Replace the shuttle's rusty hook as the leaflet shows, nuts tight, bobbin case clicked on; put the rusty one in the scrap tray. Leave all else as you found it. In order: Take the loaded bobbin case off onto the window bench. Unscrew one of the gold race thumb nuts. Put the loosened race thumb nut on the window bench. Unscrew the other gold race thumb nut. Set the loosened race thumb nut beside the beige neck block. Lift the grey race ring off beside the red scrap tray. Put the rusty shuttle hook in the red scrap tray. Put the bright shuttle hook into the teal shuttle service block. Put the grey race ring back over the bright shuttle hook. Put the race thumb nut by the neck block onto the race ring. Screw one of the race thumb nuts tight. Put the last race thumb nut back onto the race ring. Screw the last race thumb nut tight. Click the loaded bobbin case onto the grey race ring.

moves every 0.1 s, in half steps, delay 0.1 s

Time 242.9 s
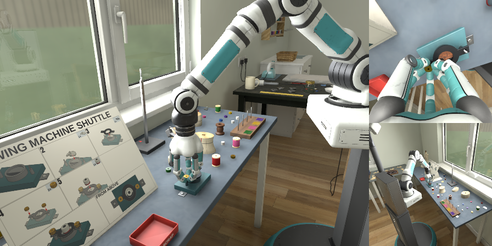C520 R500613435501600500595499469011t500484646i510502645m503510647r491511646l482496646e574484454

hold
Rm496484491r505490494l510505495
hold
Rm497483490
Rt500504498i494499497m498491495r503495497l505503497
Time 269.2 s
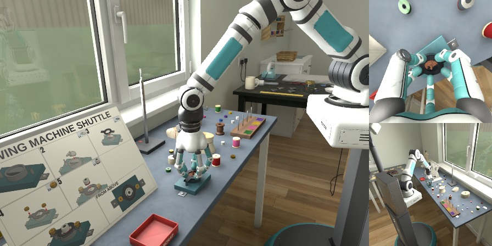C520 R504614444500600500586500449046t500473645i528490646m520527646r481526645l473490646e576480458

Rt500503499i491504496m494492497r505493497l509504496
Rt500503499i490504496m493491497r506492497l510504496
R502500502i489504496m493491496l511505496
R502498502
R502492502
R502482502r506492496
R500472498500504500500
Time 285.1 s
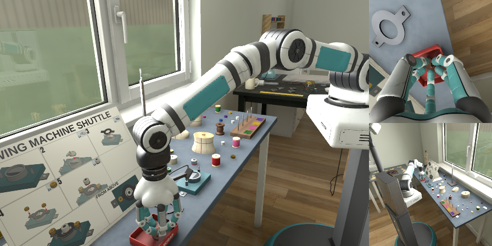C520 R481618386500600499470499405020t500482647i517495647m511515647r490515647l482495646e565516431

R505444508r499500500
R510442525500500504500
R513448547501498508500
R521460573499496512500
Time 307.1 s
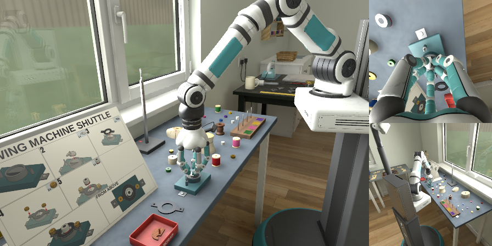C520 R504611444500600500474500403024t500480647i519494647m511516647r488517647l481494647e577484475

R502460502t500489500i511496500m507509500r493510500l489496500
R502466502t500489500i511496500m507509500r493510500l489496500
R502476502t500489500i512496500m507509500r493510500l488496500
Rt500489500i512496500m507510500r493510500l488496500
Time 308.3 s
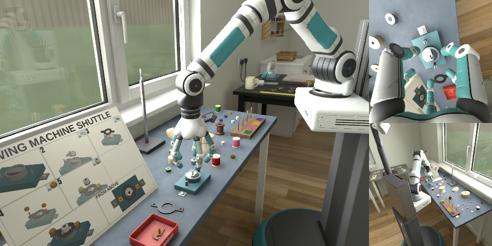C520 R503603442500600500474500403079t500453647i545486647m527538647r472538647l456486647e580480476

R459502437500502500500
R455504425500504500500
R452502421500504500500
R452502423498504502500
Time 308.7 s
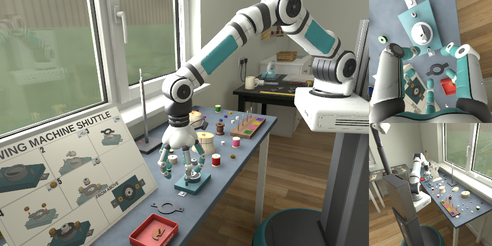C520 R492604425501600501472501404079t500453647i545486647m527538647r472538647l456486647e573494467

R457502433498504502500
R470500450
R482498469
R491496487
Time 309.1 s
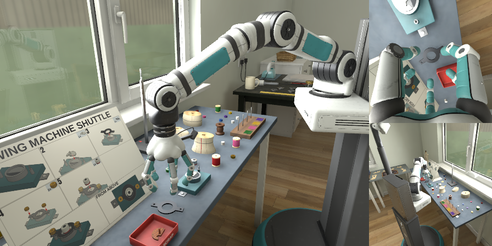C520 R485605414500600500470501404079t500453647i545486647m527538647r472538647l456486647e569505462

hold
R502498502
hold
hold
hold
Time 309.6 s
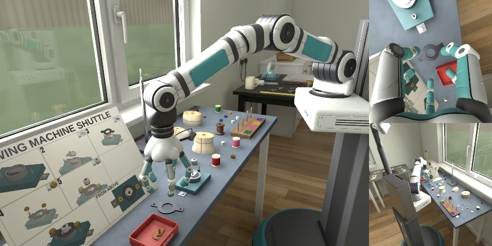C520 R484605413500600500470500404079t500453647i545486647m527538647r472538647l456486647e568507461

R502508502
R502520502
R502538502
R502550504
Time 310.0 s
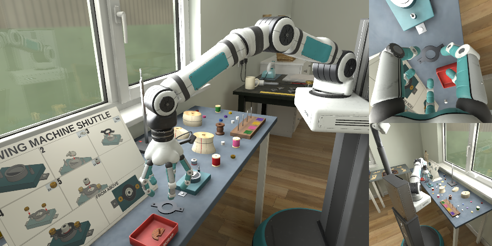C520 R484608413500600500470500404079t500453647i545486647m527538647r472538647l456486647e568509461

R502554504
R502550504
R502536502
R502522502
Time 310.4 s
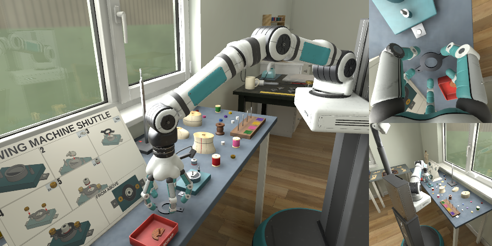C520 R484620414500600500470500404079t500453647i545486647m527538647r472538647l456486647e566515460

R502512502
R502506502
hold
hold
Rt500504500i496501500m498497500r502497500l503501500
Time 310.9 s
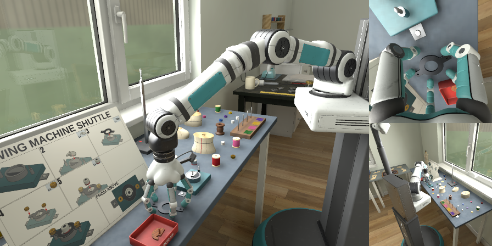C520 R484623414500600500470500404079t500453647i545486647m527538647r472538647l456486647e565517460

Rt500506500i495501500m497496500r503496500l505501500
Rm497496500r503496500
Rt500506500i495501500m497496500r503496500l505501500
Rt500506500i495502500m497496500r503496500l504502500
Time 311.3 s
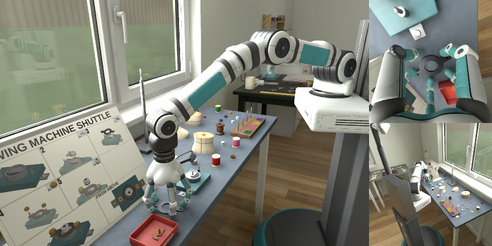C520 R484623414500600500470500404069t500458647i542486647m525535647r475534647l460487646e565517460

Rt500506500i495502500m497496500r503496500l504502500
Rt500506500i495502500m497496500r503496500l504502500
Rt500506500i495501500m497496500r503496500l504501500
Rt500506500i495501500m497496500r503496500l505501500
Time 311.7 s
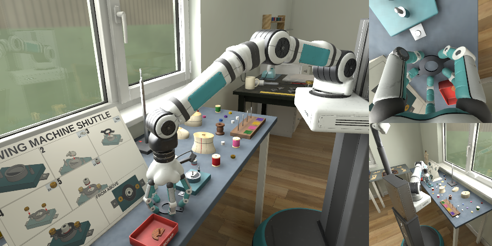C520 R484623414500600500470500404057t500465647i537488647m521530647r478530647l464489646e565517460

Rt500506500i495501500m497496500r503496500
Rt500506500i495502500m500499500r501500500l504502500
Rt500501499i495502500r500501500l504502500
Rt500500499i495502500m500501500l504502500
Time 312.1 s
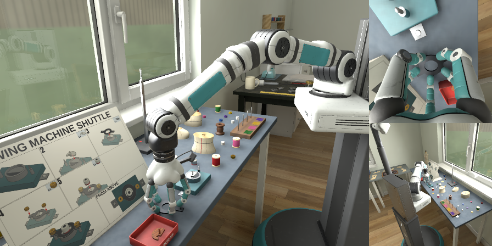C520 R484622414500600500470500404050t500470648i531490647m520528647r480528647l469490647e565517460

Ri495502500l505501500
Rt500503499i498501499m498497499r502497499l502500499
Rt500506498i493502497m495493497r505493497l506502497
Rt500507498i492502496m495492497r505492497l507502497
hold
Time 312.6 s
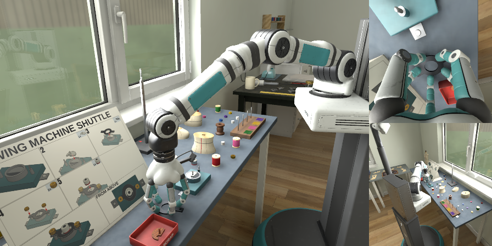C520 R484622414500600500470500404048t500472646i529491647m519527646r480527646l471490646e565517460

Rt500503499i493503497m495493497r505493497l507503497
Rt500504499i492504497m494492497r506492497l508504497
Rt500505498i491504496m494491496r507491496l510504496
R504500502i490504496m493491496
R504496502
R504488502
R502476502
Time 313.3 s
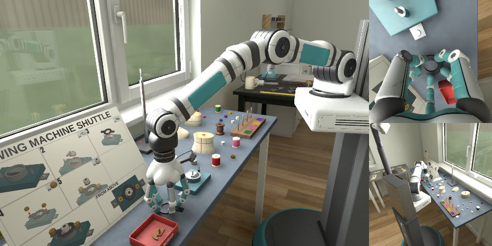C520 R484622414500600500470500404044t500475645i527490646m519526646r481526646l472490646e566516460

R502460500
R502446502
R506438506500494500500
R511440515500484500500
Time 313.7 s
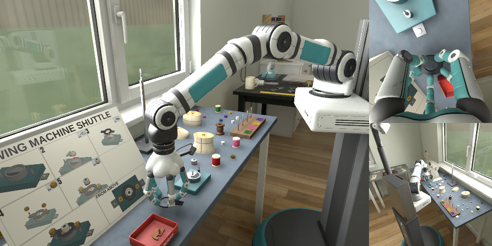C520 R484615414500600500470500404044t500475645i527490646m519526646r481526646l472490646e567512460

R520452529500464500500
R531470548500440500500
R541484565500422500500
R547492573500412500500
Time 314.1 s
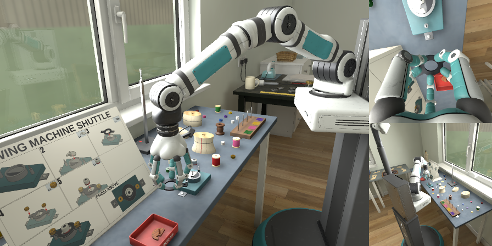C520 R488605420500600500498500400044t500475645i527490646m519526646r481526646l472490646e570500464

R549496575502406500500
R550498577502406500500
R545502567500416500500
R534508552500434500500
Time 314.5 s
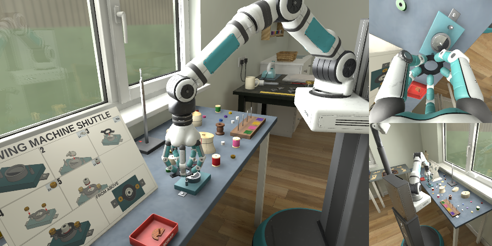C520 R499605436500600500562500422044t500475645i527490646m519526646r481526646l472490646e576486472

R523512534502456500500
R511510517502478500500
R504506506500492500500
hold
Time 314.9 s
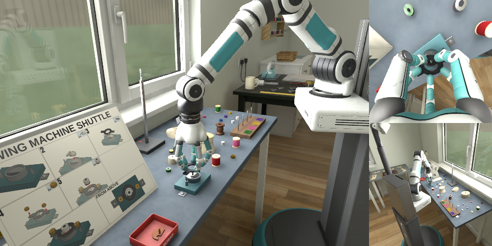C520 R503607444500600500586500449044t500475645i527490646m519526646r481526646l472490646e578482476

hold
hold
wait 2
R502500502
R504504502
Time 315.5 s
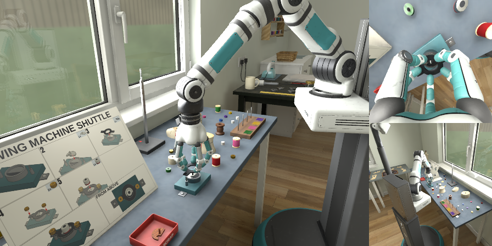C520 R504608444500600500586500449044t500475645i527490646m519526646r481526646l472490646e578482476

R504506502
R502508502
R502508502
R502508502
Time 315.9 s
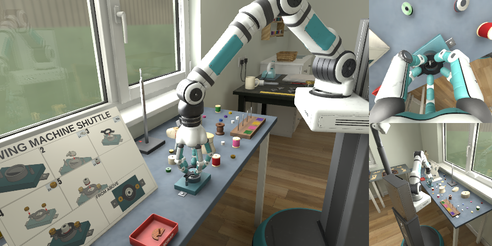C520 R504610444500600500586500449044t500475645i527490646m519526646r481526646l472490646e577483475

R502504502
R502502502
hold
hold
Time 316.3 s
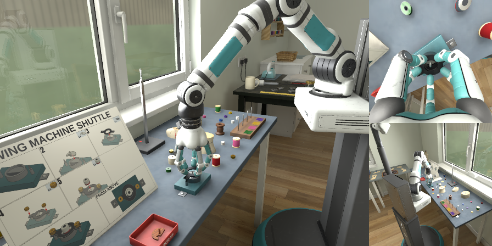C520 R504611444500600500586500449044t500475645i527490646m519526646r480526646l472490646e577484475

hold
R502500502
R502502502
R502506502
R502508502
R502506502
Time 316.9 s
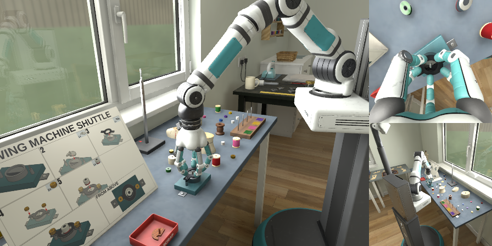C520 R504612444500600500586500449044t500475645i527490646m519526646r480526646l472490646e576484475

R502502502
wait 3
Rt500501499i495503497m496494497r505494497l506503497
Rt500492500i504500499m501501499r500501499l497500499
Rt500487501i509498500m504505500r497505500l491498500
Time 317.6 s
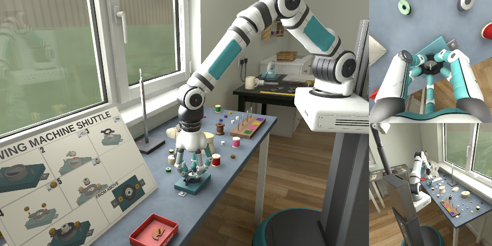C520 R504614444500600500586500449044t500475645i527490646m519526646r480526646l472490646e576485475

Rt500487502i511498501m504506501r496506501l490498501
hold
Ri504499501l497499501
R502496500r500501500
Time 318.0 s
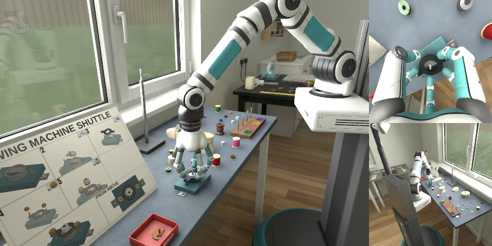C520 R504614444500600500586500449061t500462647i536488646m522531646r477531646l464488646e576485475

R502494500
R502488502
R502482502
R502476502
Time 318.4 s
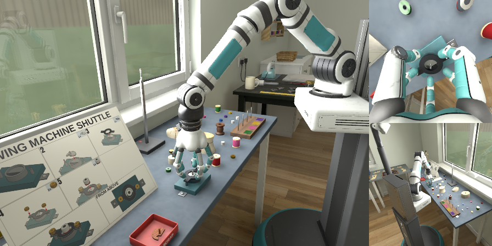C520 R504613444500600500586500449062t500461647i538488647m523531647r477532647l463488647e576484475

R502474502
R502476502
R502480502
hold
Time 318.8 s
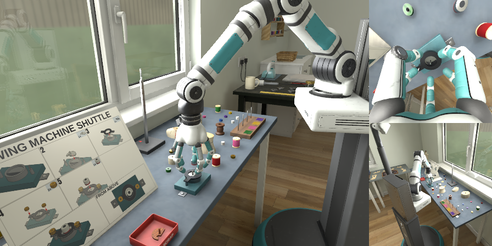C520 R504607444500600500586500449062t500461647i538488647m523531647r477532647l463488647e579482476

hold
R502498500
hold
hold
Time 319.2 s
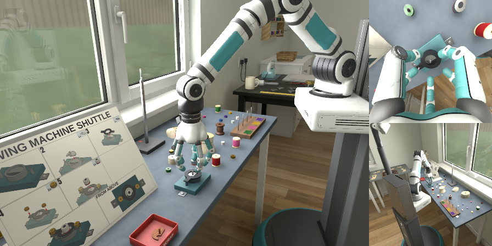C520 R504607444500600500586500449062t500461647i538488647m523531647r477532647l463488647e579482476

hold
R499494510498506506500t500504500i497501500m498497500r502497500l504501500
R496490522495514512500t500508500i493502500m496494500r504494500l507502500
R491482537491524521500t500511500i490503500m494492500r506492500l510503500
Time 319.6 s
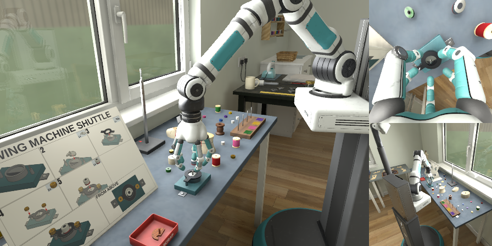C520 R503606445497600499584502446059t500463647i536488647m522530647r478531647l464488647e579481476

R487476549488532529500t500511500i489504500m493491500r506491500l511504500
R484474557484538533500t500506500i489504500m493491500r507490500l511504500
R482476561482542531500t500506500i495502500m497495500r503496500l505502500
R479480570482544525500t500505500i495502500m497496500r503496500l505502500
